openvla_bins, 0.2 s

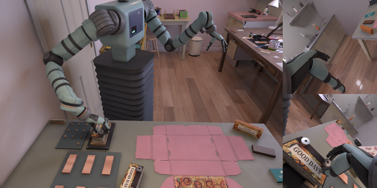R -195 180 841, 2 82 57, 100 2 -7, 32, tips 12 17 104, 20 62 105, 5 62 105. L 466 -278 1096, 2 82 57, -92 -21 34, 81, tips 13 10 103, 18 -89 104, 3 -90 105. Base. Camera 1519, -3 -82 -57

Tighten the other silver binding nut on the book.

129 128 128 126 63 83 102 128 128 128 128 128 128 128 128 128 128 128 128 128 128 128 255 128 128 128 128 128 128 128 128 128 128 128 128
